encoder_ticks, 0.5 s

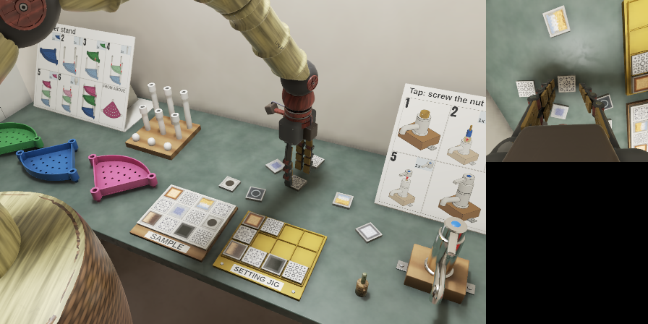R joints 43 56 24 63 0 36 82, 542 -481 46, 0 0 -100, -82 58 0, 56. Torso joints 429. Camera -285 -439 773, 76 9 -64, 7 -100 -6
2541,2688,2317,2766,2052,2463,2977,56,429

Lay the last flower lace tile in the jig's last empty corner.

2541,2716,2316,2747,2052,2458,2981,39,429
